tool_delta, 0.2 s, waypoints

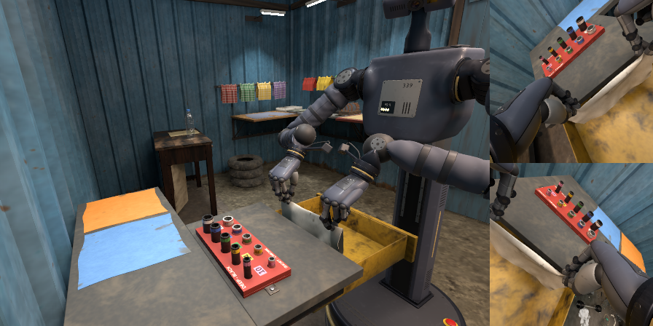R 111 362 758, -2 100 -2, -78 -3 -63, 0, tips 15 30 124, 24 43 123, 7 43 124, -10 43 56, -22 42 51. L 213 362 603, -2 100 5, 93 0 36, 0, tips 12 -44 124, 25 -49 125, 6 -57 125, -10 -43 56, -22 -42 51. Base. Camera 1207, -2 29 96, 100 5 0

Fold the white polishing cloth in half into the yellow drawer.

R500496507t501520494i497494497m498494496r500500500l501499501 L499503507t505478491i495511495m499509495r500500500l500500500 B500500500
